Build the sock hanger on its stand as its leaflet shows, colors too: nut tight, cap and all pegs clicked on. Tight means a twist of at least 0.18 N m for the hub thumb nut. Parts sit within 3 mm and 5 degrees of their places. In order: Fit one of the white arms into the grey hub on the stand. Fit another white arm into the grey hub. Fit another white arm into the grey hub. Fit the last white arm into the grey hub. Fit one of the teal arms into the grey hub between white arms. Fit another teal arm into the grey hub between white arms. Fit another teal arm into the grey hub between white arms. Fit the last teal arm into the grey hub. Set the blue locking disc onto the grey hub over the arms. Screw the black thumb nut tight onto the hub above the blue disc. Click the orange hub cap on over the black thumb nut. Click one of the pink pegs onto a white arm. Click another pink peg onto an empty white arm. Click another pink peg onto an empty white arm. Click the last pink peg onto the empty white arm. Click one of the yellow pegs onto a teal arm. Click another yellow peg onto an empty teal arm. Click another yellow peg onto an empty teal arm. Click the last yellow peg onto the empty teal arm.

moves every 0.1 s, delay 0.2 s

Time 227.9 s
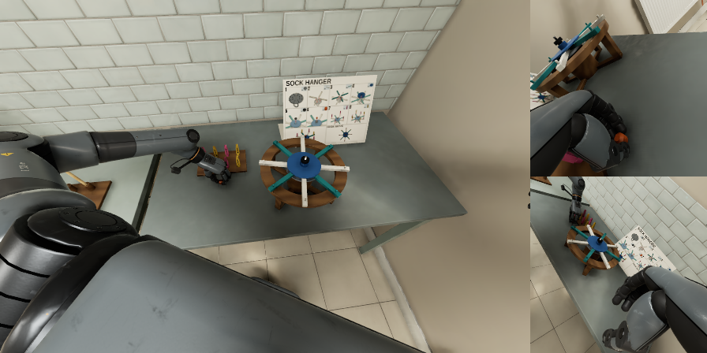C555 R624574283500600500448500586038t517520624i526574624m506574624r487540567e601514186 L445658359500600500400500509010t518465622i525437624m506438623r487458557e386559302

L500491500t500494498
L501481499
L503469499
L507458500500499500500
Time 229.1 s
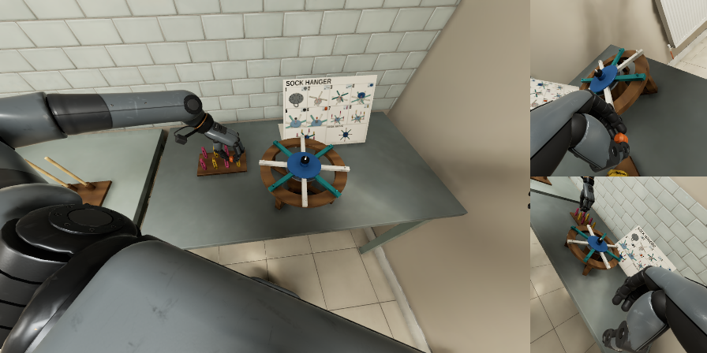C555 R624574283500600500448500586038t517520624i526574624m506574624r487540567e601514187 L465619359499600500400499498010t517465622i525437624m506438624r486458556e384542300

L559482500500491500500
L560486500500490499500
L561492500500490499500
L561496500500490499500
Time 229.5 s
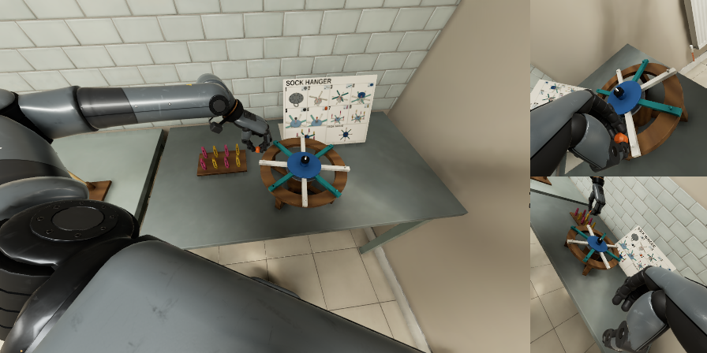C555 R624574283500600500448500586038t517520624i526574624m506574624r487540567e601513187 L490608359499600500401499485010t517465622i525437624m506438624r486458556e392547310

L558501500500491499500
L552505500501491500500
L540510500501493500500
L527514500501496499500
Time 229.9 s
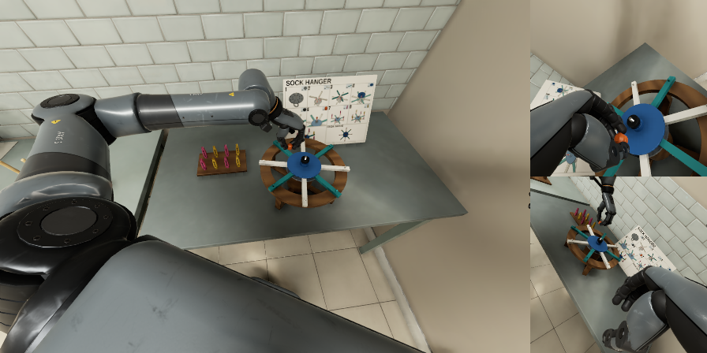C555 R624574283500600500448500586038t517520624i526574624m506574624r487540567e600513186 L516606359500600499404500471010t517465622i525437624m506438624r486458556e408556323

L514512500500498499500
R499499500 L503507500
L499502500
hold
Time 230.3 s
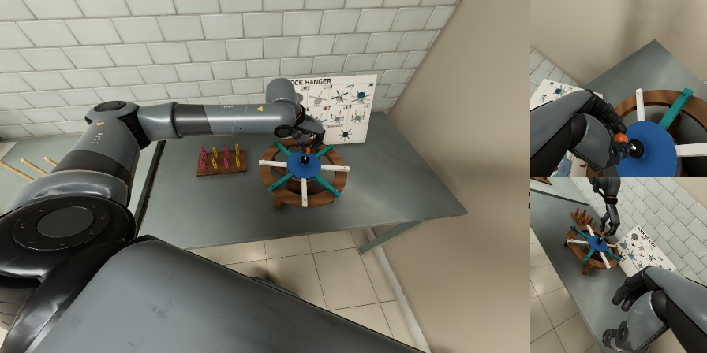C555 R624574283500600500448500586038t517520624i526574624m506574624r487540567e600513186 L529610359500600500407500464010t517465622i525437624m506438624r486458556e419562328

hold
hold
L498508499501500500500t502494498
L496515498
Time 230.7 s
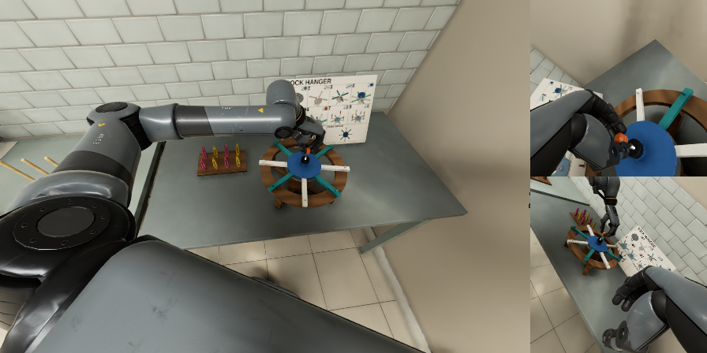C555 R624574283500600500448500586038t517520624i526574624m506574624r487540567e600513187 L529611359500600500407500464010t517465622i525437624m506438624r486458556e419563328

L497513499
L500508501
L502506502
L502505503
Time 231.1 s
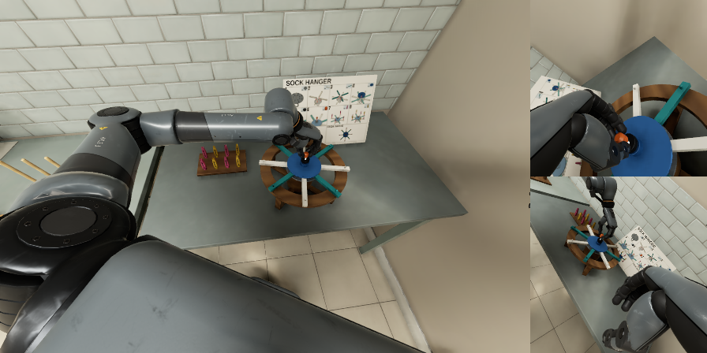C555 R624574283500600500448500586038t517520624i526574624m506574624r487540567e601513187 L529616359500600501407500464010t518465622i525437624m506438623r486458556e419565327

L502504502
L500504500
L499503500
L500501500
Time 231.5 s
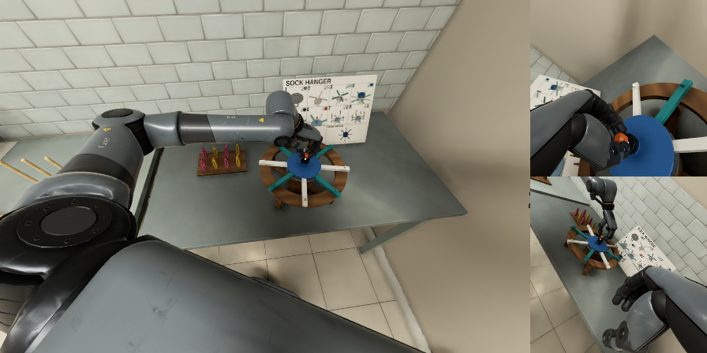C555 R624574283500600500448500586038t517520624i526574624m506574624r487540567e600513187 L529618359500600501407500464010t518465622i525437624m506438623r486458556e419566327

hold
Lt500494499
hold
hold
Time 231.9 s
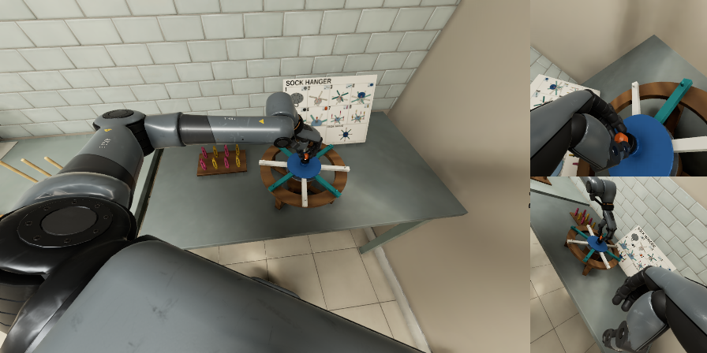C555 R624574283500600500448500586038t517520624i526574624m506574624r487540567e600513187 L529618359500600501407500464010t518465622i525437624m506438623r486458556e420566327

hold
L500499499
hold
hold
hold
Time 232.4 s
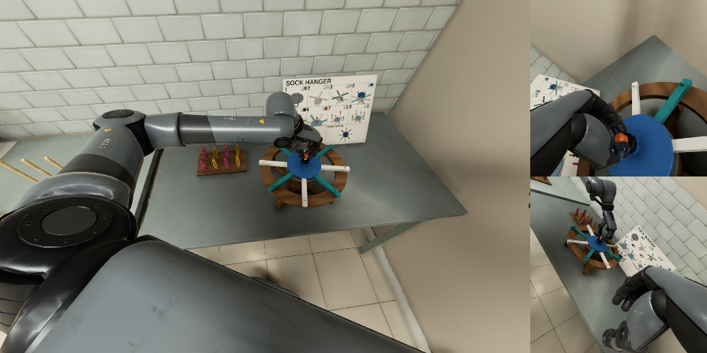C555 R624574283500600500448500586038t517520624i526574624m506574624r487540567e600513187 L529618359500600501407500464010t518465623i525437624m506438623r486458556e420566327

L499500499t501485494i499508498m500507497r500500501
Lt502475489i499513496m500512495
L499501499t503473487i499515495m500514494
L500502499m500515494
L500504500i499515495m500515493r500500499
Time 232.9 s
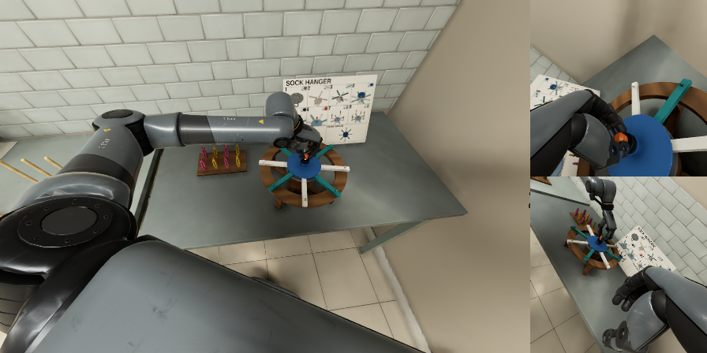C555 R624574283500600500448500586038t517520624i526574624m506574624r487540567e600513186 L529618359500600501407500464008t517463622i525437624m506438623r486458557e419566327

L500505500
L499508499
L499510500
L499510500
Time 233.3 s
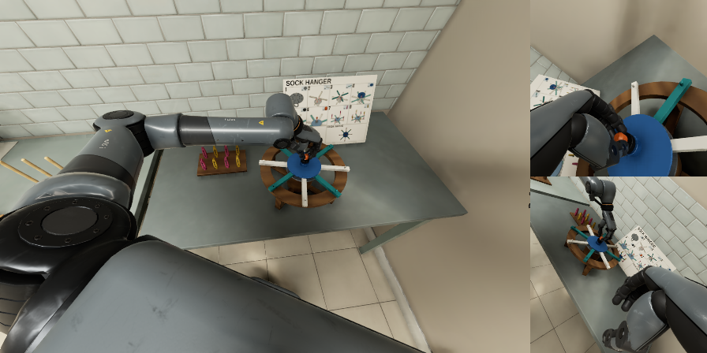C555 R624574283500600500448500586038t517520624i526574624m506574624r487540567e601513187 L529619359501600501407501464007t517462622i525438624m506439624r486457557e420567327

L499508499
L499505499
L499500499
L499496499
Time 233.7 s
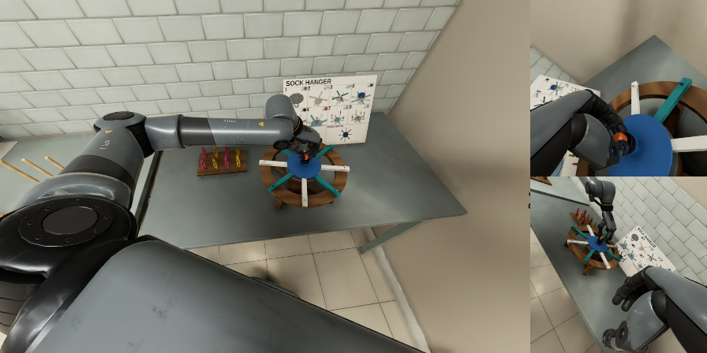C555 R624574283500600500448500586038t517520624i526574624m506574624r487540567e601513187 L529619359501600501407502464007t517462621i525438624m506439624r486458556e419567327

L499494499
L500494499
hold
hold
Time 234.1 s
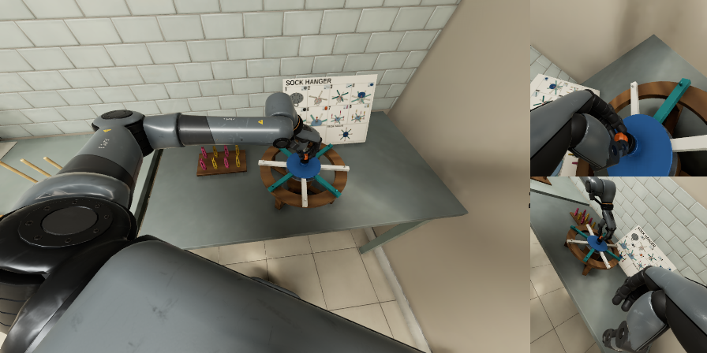C555 R624574283500600500448500586038t517520624i526574624m506574624r487540567e600513186 L529618359500600500407500464007t517462622i525438624m506439624r486458556e419566326

L500497500
hold
hold
hold
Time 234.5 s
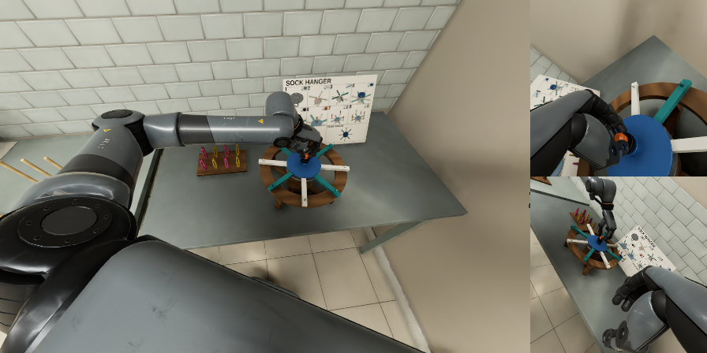C555 R624574283500600500448500586038t517520624i526574624m506574624r487540567e600513186 L529618359500600500407500464007t517462622i525438624m506439624r486458556e419566327

L500500499
L500503500t503481492i499512496m500512495
Lt501493498i500504499m500504499
Lt500501500i500499500m500499500
Li500499500
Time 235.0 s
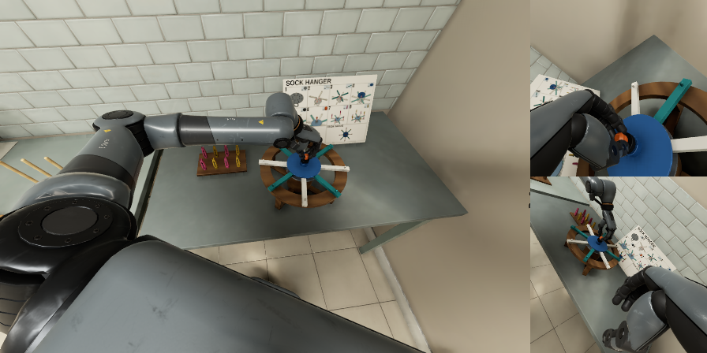C555 R624574283500600500448500586038t517520624i526574624m506574624r487540567e600513186 L529619359500600501407500464008t517463622i525438624m506439624r486458556e419567327

Lt500501500i500498500m500498500
Lt500501500i500498500m500498500
Lt500506500i500495500m500495500r500501502
Lt500508501m500494500r500501505
Li500499500m500497500r500501505
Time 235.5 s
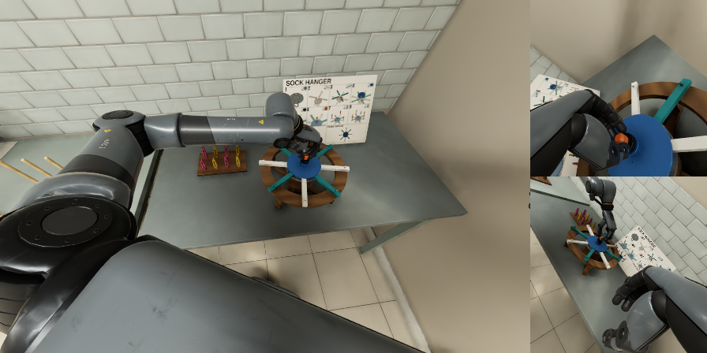C555 R624574283500600500448500586038t517520624i526574624m506574624r487540567e600513186 L529618359500600501407501464013t517466622i525435625m506436624r486458556e419567327

Lr500501506
L499499500t500499500i500503500m500502500r500501506
L496492501t500498500i500501500m500501500
L490485504t500491498i500504499m500503499r500500501
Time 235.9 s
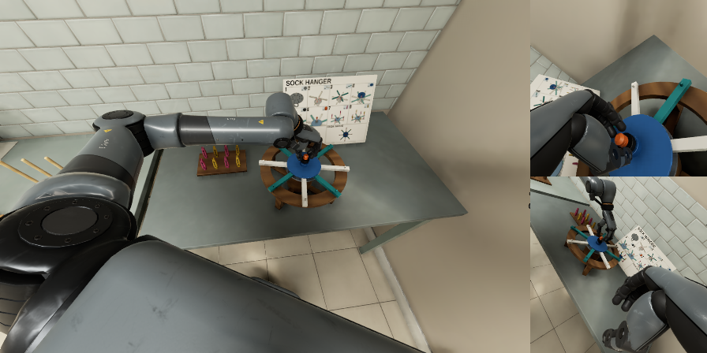C555 R624574283500600500448500586038t517520624i526574624m506574624r487540567e600513187 L529618359500600501407500464025t517473623i525432625m506431624r487459562e419567327

L476484511500502501500t500501500i500501500m500500501r500500501e484482497
L462487517500504501500t500496499i500503499m500503499r500500499e474478492
L452490522499505500500t500503501i500500501m500501500r500500501
L446495525499505500500t500499500i500501500r500500499
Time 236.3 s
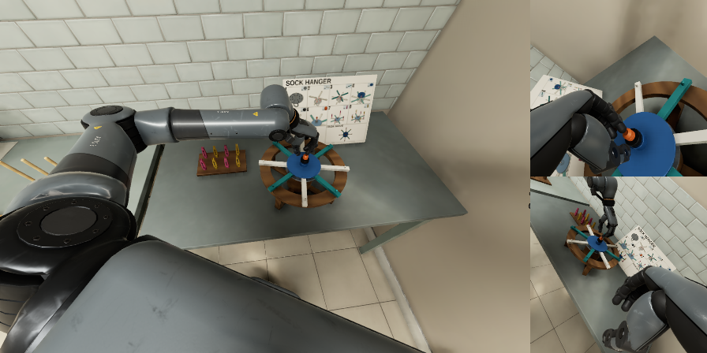C555 R624574283500600500448500586038t517520624i526574624m506574624r487540567e600513187 L524614361499600501406500465017t517468622i525435624m506433624r487460566e415562326

L444499527500505501500t501493498i500504499m500504499r500500498
L443503527499505501500t500502501i500499500m500501501r500500501
L444505526499505501500
L445508526500506501500
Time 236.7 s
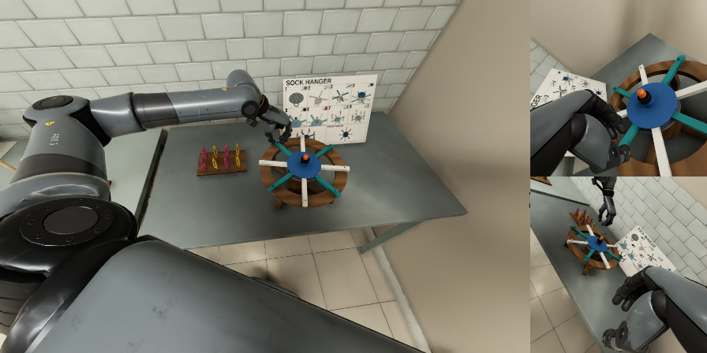C555 R624573283500600500448500586038t517520624i526574624m506574624r487540567e601513187 L501611372499600501404499472014t517467622i525437624m506435624r487460565e402554320

L445511526500506501500m500499500
L445515526499505501500e494500494
L447521525500505501500e500504500
L451527523500505501500
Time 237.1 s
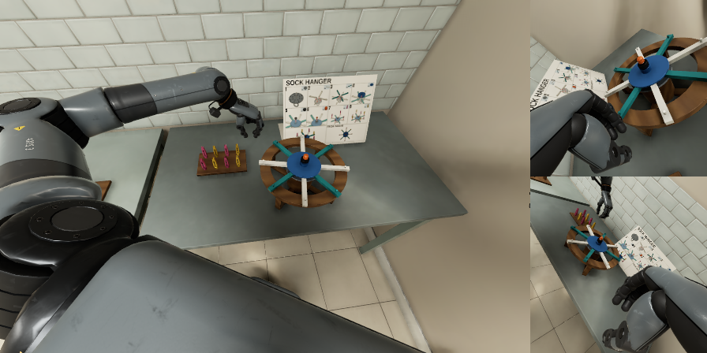C555 R624573283500600500448500586038t517520624i526574624m506574624r487540567e600513187 L477614383499600500402499480019t517471624i525435625m506435625r487460567e396553315

L459533519500504501500
L469536515500503501500
L481533510
L491527505
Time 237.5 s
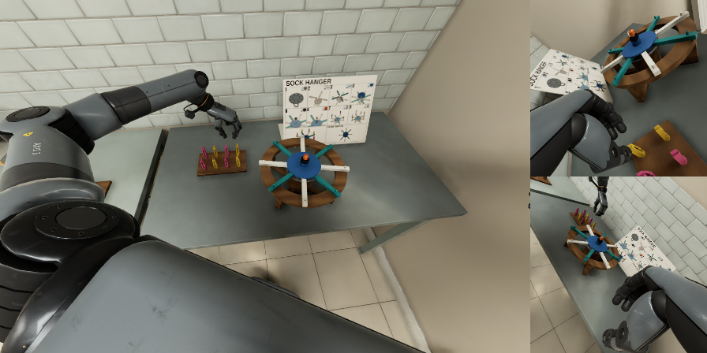C555 R624574283500600500448500586038t517520624i526574624m506574624r487540567e601513187 L455626393498600499401498487019t517471624i525435625m506435625r487460567e397558315

L497515501
hold
hold
hold
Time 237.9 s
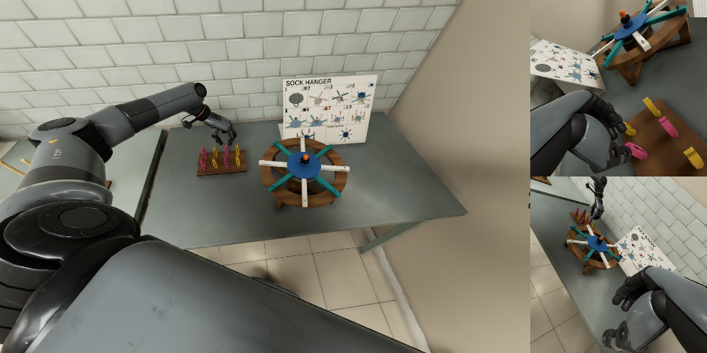C555 R624574283500600500448500586038t517520624i526574624m506574624r487540567e601513186 L450637395497600499401497488019t517471624i525435625m506435625r487460567e400564316

L500503500500503500500
L500507499500506500500
L500511499
L499512500
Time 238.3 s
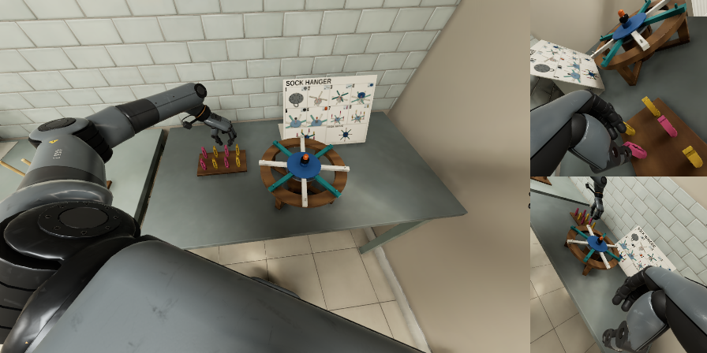C555 R624574283500600500448500586038t517520624i526574624m506574624r487540567e601513187 L450638396497600500401497490019t517471624i525435625m506435625r487460567e400564317

L500512499501501500500
L500509500t500497500i500503500m500503500
L500506500500500500500t500494500i500505500m500505500
L500503500i500505500m500505500
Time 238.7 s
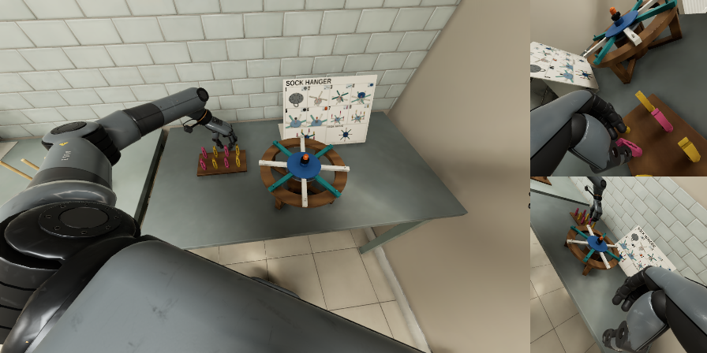C555 R624574283500600500448500586038t517520624i526574624m506574624r487540567e601513186 L449643395497600500400497494019t517471624i525435625m506435625r487460567e402567317

Lt500495500i500505500m500505500
L500500500t500495500i500505500m500505500
Lt500500499i499506500m500503500
Lt500497499i500501499m500501499r500500499
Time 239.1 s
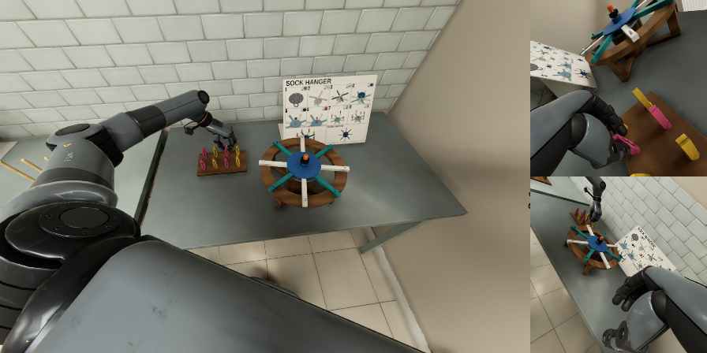C555 R624574283500600500448500586038t517520624i526574624m506574624r487540567e601513186 L449645395497600500400497494009t517466624i525440625m506440625r487460567e403568317

Lt501492497i500502498m500502498r500500498
Lt501488497i500502499m500504498r500500497
Li500503499m500505498r500500497
Lt500492498i500504499r500500497
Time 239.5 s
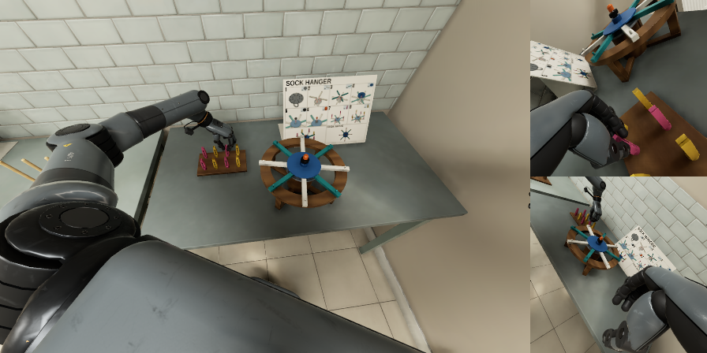C555 R624574283500600500448500586038t517520624i526574624m506574624r487540567e601513187 L449645395497600500400497494005t517464623i524443624m506442625r487460566e403568317

Lt500490496i500505498m500508496r500500497
L500498500t501482493i499509497m500512495r500500497
L500495500t502478490i499510496m500514493r500500497
L500490500r500500497
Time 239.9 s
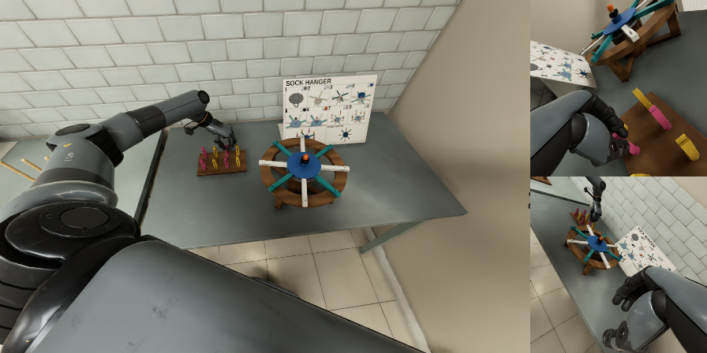C555 R624574283500600500448500586038t517520624i526574624m506574624r487540567e601513187 L449645395497600500400497494002t518461623i524445624m506441625r487460562e403568317

L500486499t502478490m500514493e496490501
L501481499r500499498
L502476499t501479491m500515493
L508467497500499500500
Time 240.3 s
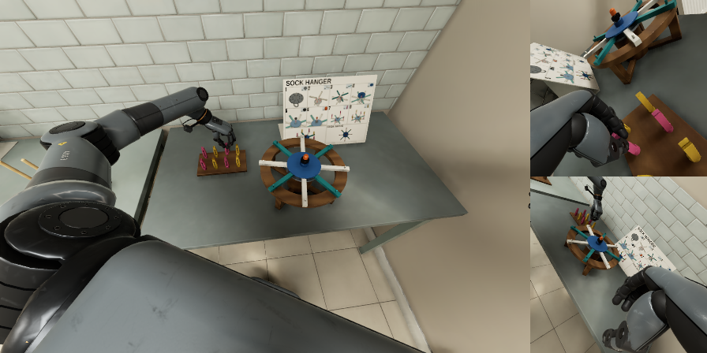C555 R624574283500600500448500586038t517520624i526574624m506574624r487540567e601513186 L450641395497600500400497494000t518460622i524446623m506442625r487460559e402565317

L517459494500498500500r500499499
L530457490500496500500
L541461486499494499500
L549467483499493499500e500484502
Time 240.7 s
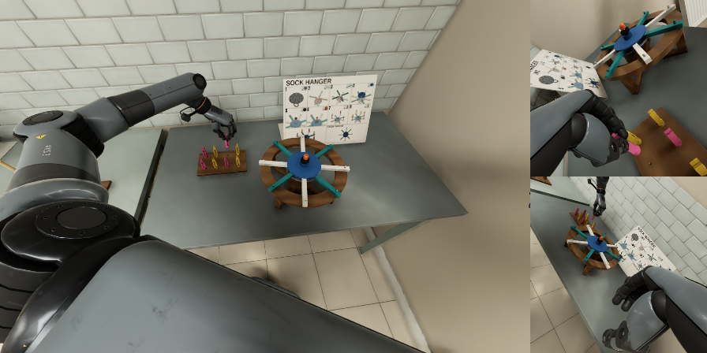C555 R624574283500600500448500586038t517520624i526574624m506574624r487540567e601513186 L454627394497600501400497493000t518460623i524446623m506442625r487458557e398558315

L553473482500492499500
L556478482500492499500
L557482481500492498500
L558486480500492498500
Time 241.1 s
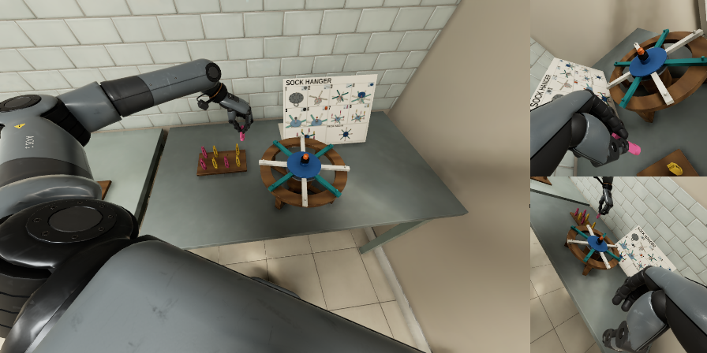C555 R624573283500600500448500586038t517520624i526574624m506574624r487540567e600513187 L474611387498600500402498482000t518460623i524446623m506442625r487458557e397551316

L559488480500492499500
L560491480500492499500
L559493481501491498500t501479491i499507497m500515492r500499500e528504517
L559495480501491498500
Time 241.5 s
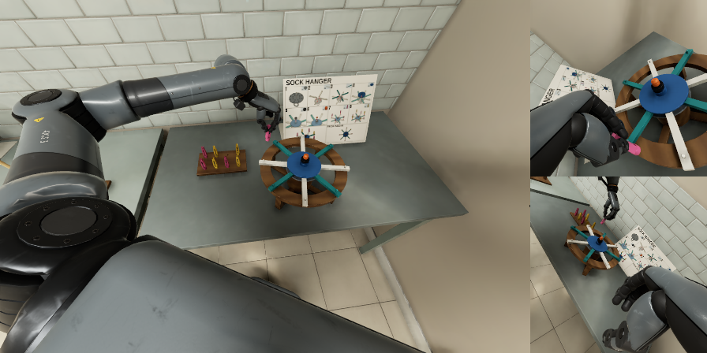C555 R624573283500600500448500586038t517520624i526574624m506574624r487540567e601513187 L500605379499600500404499471000t518460623i524446623m506442625r487458557e404552321

L559496480501492499500
L560499480500492499500
L560501481500491498500
L559505481501491498500
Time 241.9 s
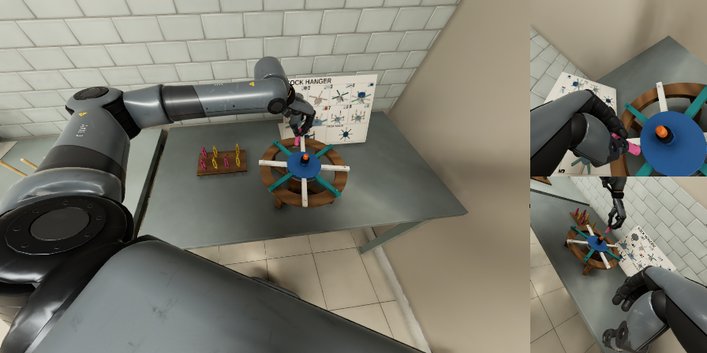C555 R624573283500600500448500586038t517520624i526574624m506574624r487540567e601513187 L526602370501600501409501459000t518460623i524446623m506442625r486457557e419556329

L558507481501491499500
L554511482501492499500t500479491m500516491
L547514485501493499500e545508498
L534517489501495499500
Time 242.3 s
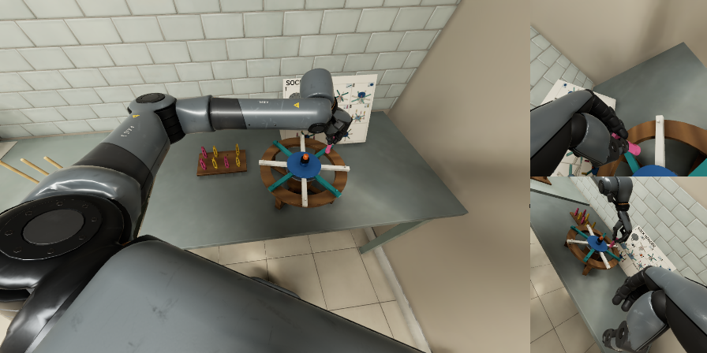C555 R624573283500600500448500586038t517520624i526574624m506574624r487540567e600513186 L552604362502600501415503447000t518460623i524446623m506442625r486457557e441561333

L520517494501497499500
L508512498
hold
hold
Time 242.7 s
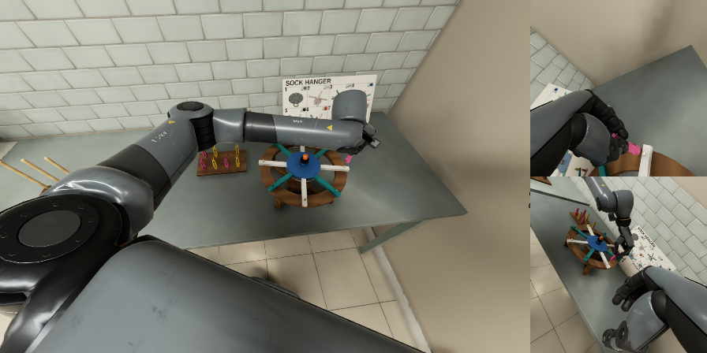C555 R624574283500600500448500586038t517520624i526574624m506574624r487540567e600513187 L568611356503600503419504441000t517460623i524447623m506442625r486457557e455565332

hold
L498505496503500502500
L497509493505500504500
L499509496
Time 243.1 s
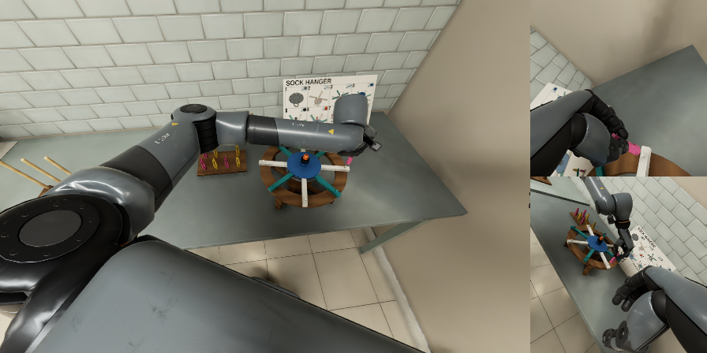C555 R624574283500600500448500586038t517520624i526574624m506574624r487540567e601513187 L569612356504600503420505441000t517460623i524447623m506442625r486457557e456566331

L500506500
L500506502501500500500
L501506503
L500505502i500506498m500517490
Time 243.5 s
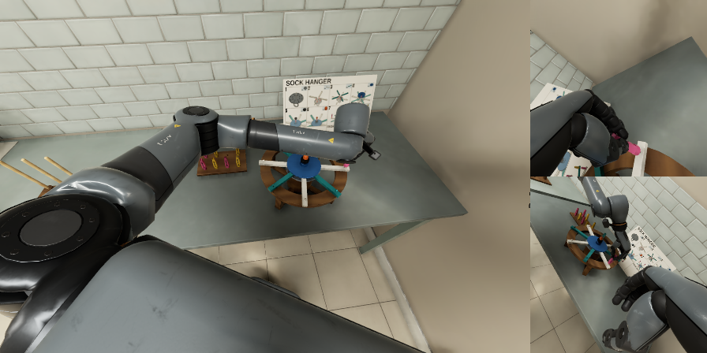C555 R624574283500600500448500586038t517520624i526574624m506574624r487540567e600513187 L568615355500600507419504441000t517460623i524447623m506442625r486457557e457567331

L499507501
L499510501
L499514500
L498517500
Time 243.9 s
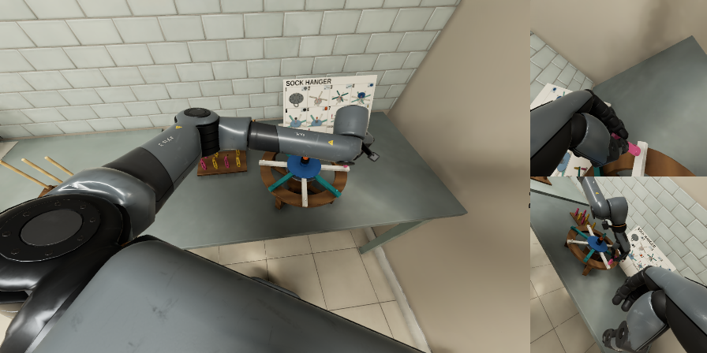C555 R624574283500600500448500586038t517520624i526574624m506574624r487540567e601513187 L568616356501600509419506441000t517460623i524447623m506442624r486457557e458568331

L497518499
L498516500
L498513500t503478490i499509496m500513494
L498508501
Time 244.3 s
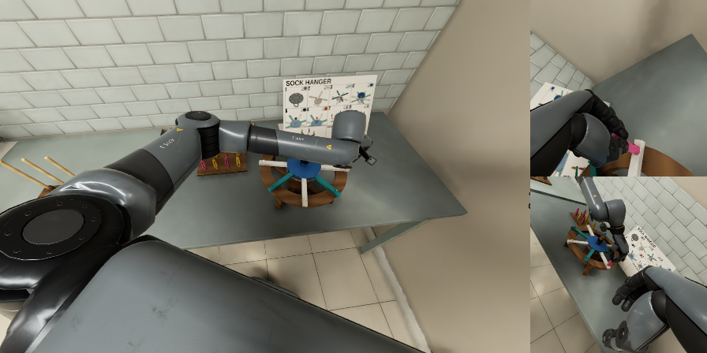C555 R624574283500600500448500586038t517520624i526574624m506574624r487540567e601513187 L568619356501600509419506441000t517460622i524447623m506441624r486457557e457570331

L498502501
L499499501
L499496501
L499496500
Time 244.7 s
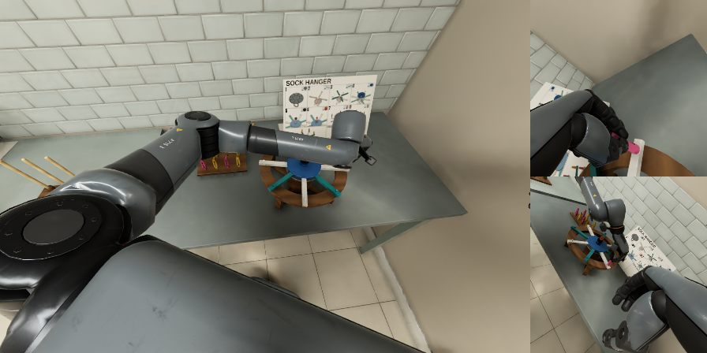C555 R624574283500600500448500586038t517520624i526574624m506574624r487540567e601513187 L568619355501600509419506441000t518460622i524447623m506441624r486457557e457569330

Lt502481492i499507497m500513495
Lt502478491i499509496m500514494
hold
Lt502478490
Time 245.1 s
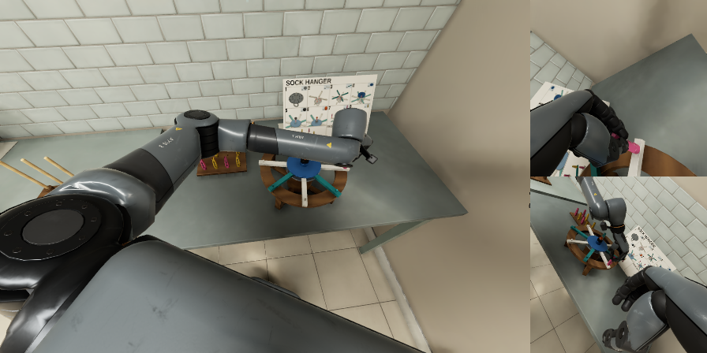C555 R624574283500600500448500586038t517520624i526574624m506574624r487540567e600513186 L568618355500600508419505441000t518460622i524447623m506441625r486457557e457569330

L500500500499500502500
L501502500500500503500t502483493i499507497m500511495
Lt500494498i500502499m500504498
L500500499500500501500t500501500i500499500m500499500
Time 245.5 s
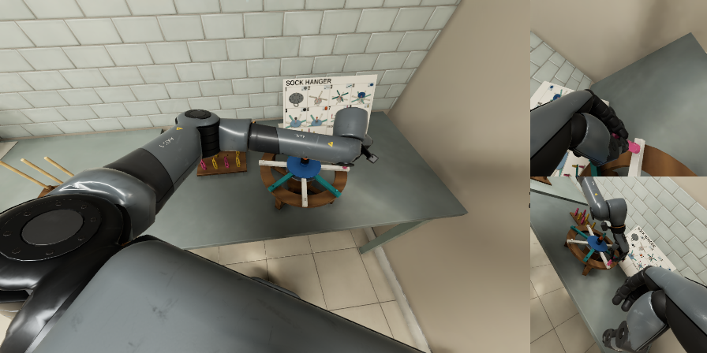C555 R624574283500600500448500586038t517520624i526574624m506574624r487540567e600513186 L568618355498600508419503441000t518459623i524447623m506441625r486457557e457569330

Lt500501500i500499500m500499500
Lt500502500i500499500m500499500
Lt500502500i500498500m500498500
Lt500507500i501494500m500495499r500501501
Lt500509500i501489500m500492499r500501505
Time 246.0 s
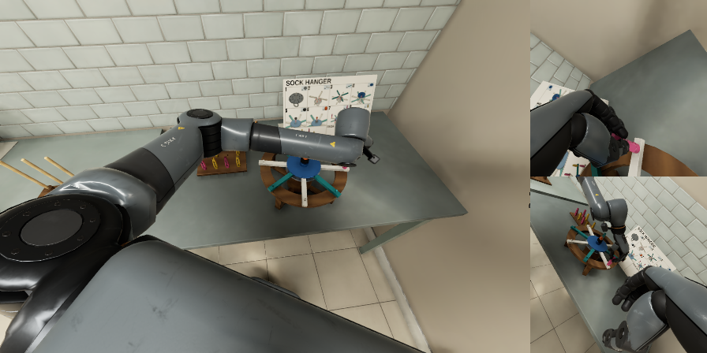C555 R624574283500600500448500586038t517520624i526574624m506574624r487540567e600513187 L568618355497600508419502441003t518462623i524445624m506439625r486457557e458568330

Li501491501m500496500r500501505
Lt499505500i500495501m500500501r500501505
L500498500t499501501i500500501m500503500r500502506
L500489500t500497500m500501499e500493502
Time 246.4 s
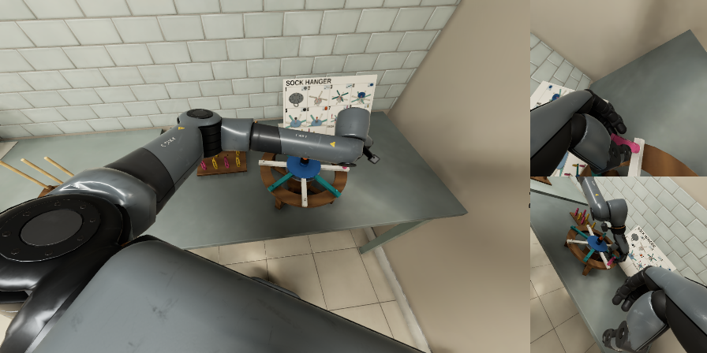C555 R624574283500600500448500586038t517520624i526574624m506574624r487540567e600513187 L568618355497600508419502441020t517470623i525435624m506432625r487458561e458568330

L497479500t500499500m500501499e497487504
L484472502500502500500t500501500m500501500e482486506
L467471505499503500500e466486507
L451476507499505500500e451487505
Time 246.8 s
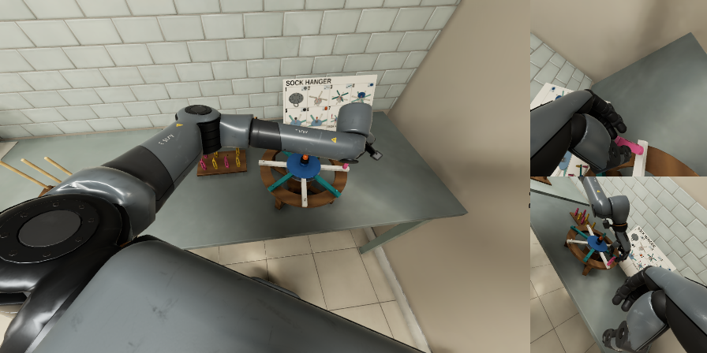C555 R624574283500600500448500586038t517520624i526574624m506574624r487540567e600513186 L567614355497600508419502441019t517470623i525435625m506434624r487460567e458566331

L440484508499506500500e440489500
L435490509498507500500e437489494
L434493509498507501500e438486488
L435496509498507501500
